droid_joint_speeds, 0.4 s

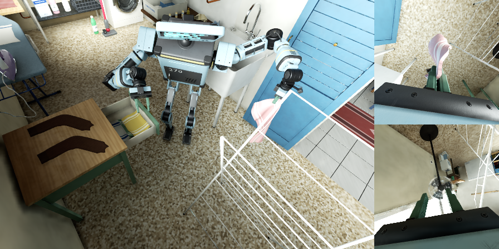R joints 76 37 -35 135 33 -81 38, 540 -134 1035, 82 38 -43, -42 91 0, 44. L joints 80 129 -57 111 112 -82 -128, 226 623 999, 0 0 -100, 90 -43 0, 4. Torso joints 376. Base. Camera 1139 139 1806, -59 -3 -81, -18 98 10

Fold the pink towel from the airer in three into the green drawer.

[0.00, 0.00, 0.00, 0.00, 0.00, 0.00, 0.00, 0.60, 0.00, 0.00, 0.00, 0.00, 0.00, 0.00, 0.00, 0.97, 0.000, 0.000, 0.000, 0.000]
